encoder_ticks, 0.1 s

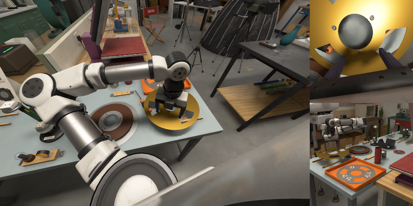R joints -34 105 66 136 62 95 -67, 471 -183 76, 0 0 -100, -64 -77 0, 92. Torso joints 527. Base. Camera 242 -28 454, 61 -23 -76, -36 -93 0
1657,3238,2800,3600,2758,3130,1288,92,527,0,0,2048

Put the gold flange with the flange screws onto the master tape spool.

1526,3205,2765,3641,2747,3159,1368,82,527,0,0,2048
